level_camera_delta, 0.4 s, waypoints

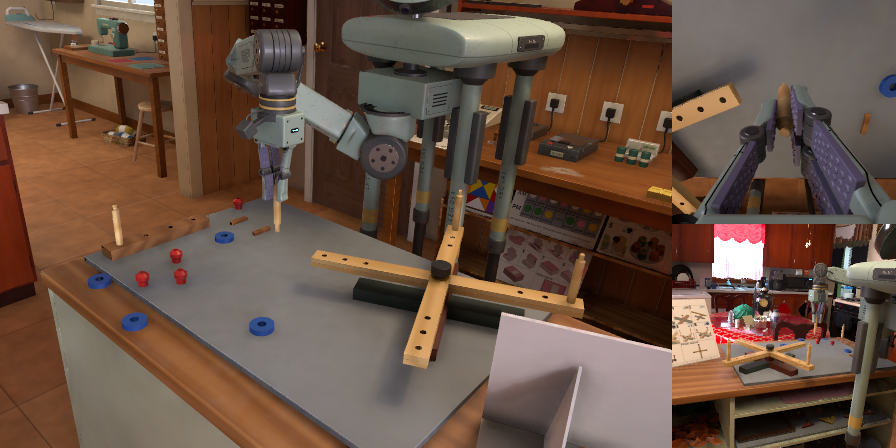R -93 364 951, 0 100 0, -75 -1 66, 11. Base. Camera 556, 2 41 91, 100 -4 0

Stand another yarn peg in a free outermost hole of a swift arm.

R580501468499500499489
